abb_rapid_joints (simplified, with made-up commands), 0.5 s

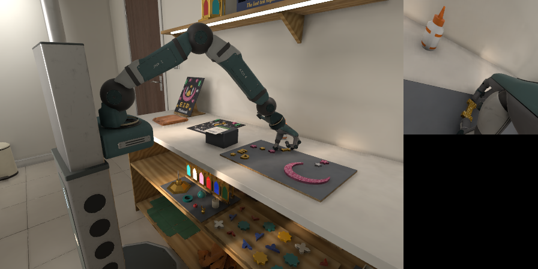R joints 32 52 87 4 3, 631 -343 7, 2 3 -100, 82 -58 0, 25, tips 16 19 107, 16 76 108, 6 43 74. Torso joints 615. Base. Camera -206 -765 379, 61 72 -32, 76 -65 -2
MoveAbsJ [32.5,52.0,87.0,4.1,3.3], v10, fine, tool0;
g_MoveTo 25.2;
Set_thumb [16.3,19.2,106.5];
Set_index [16.2,75.5,107.7];
Set_middle [6.0,43.3,74.3];
Set_torso [614.9];
Set_base [0.0,0.0,0.0];

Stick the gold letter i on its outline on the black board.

MoveAbsJ [32.5,52.2,87.0,3.8,3.3], v10, fine, tool0;
g_MoveTo 24.0;
Set_thumb [16.9,21.2,106.6];
Set_index [16.7,72.5,107.7];
Set_middle [6.0,43.2,73.7];
